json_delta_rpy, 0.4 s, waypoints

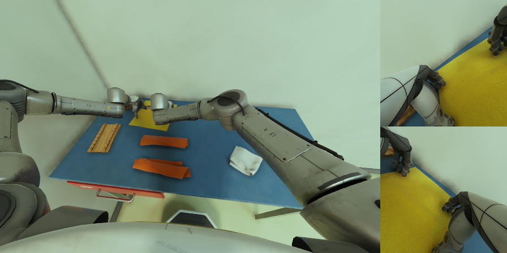R 689 221 148, 0 0 -100, 100 0 0, 90, tips 10 -2 134, 25 102 136, 7 106 135, -12 102 132. L 713 409 148, 1 0 -100, -100 0 -1, 77, tips 11 -4 134, 25 -96 135, 6 -97 135, -12 -94 132. Base. Head 6 50. Camera 132 11 736, 64 7 -77, 11 -99 0

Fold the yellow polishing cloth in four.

{"right": {"position": {"x": 4.7, "y": -0.1, "z": -0.9}, "rotation": {"roll": 0.2, "pitch": 0.1, "yaw": 0.2}, "grip": 0.94, "thumb": {"thumb_x": 0.1, "thumb_y": -1.6, "thumb_z": 0.0}, "index": {"index_x": 0.0, "index_y": 4.9, "index_z": 0.0}, "middle": {"middle_x": 0.0, "middle_y": 5.3, "middle_z": 0.1}, "ring": {"ring_x": 0.0, "ring_y": 4.5, "ring_z": 0.0}}, "left": {"position": {"x": 0.1, "y": 0.3, "z": -1.3}, "rotation": {"roll": -0.1, "pitch": 0.5, "yaw": 0.0}, "grip": 0.59, "thumb": {"thumb_x": 0.2, "thumb_y": -12.9, "thumb_z": 0.0}, "index": {"index_x": -0.2, "index_y": 6.4, "index_z": 0.0}, "middle": {"middle_x": 0.0, "middle_y": 3.5, "middle_z": -0.2}, "ring": {"ring_x": 0.0, "ring_y": 2.2, "ring_z": 0.0}}, "base": {"forward": 0.9, "left": -0.1, "turn_left": 0.0}, "head": {"pan": 0.1, "tilt": 0.0}}
